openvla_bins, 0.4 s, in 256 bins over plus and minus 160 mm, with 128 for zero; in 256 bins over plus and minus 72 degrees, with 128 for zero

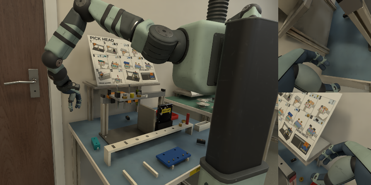R 247 -198 1040, -41 87 -27, -78 -18 60, 29, tips 12 18 105, 20 60 105, 5 61 105, -8 34 55. L -312 73 768, -6 98 21, -15 20 -97, 40, tips 12 -12 104, 20 -65 105, 6 -66 105, -9 -34 55. Base. Camera 401, 5 -98 -21

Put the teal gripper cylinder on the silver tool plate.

128 128 129 128 128 128 93 128 128 128 128 128 128 128 128 128 128 128 128 128 128 129 128 128 128 126 128 128 128 128 128 128 128 128 128 128 128 128 92 130 134
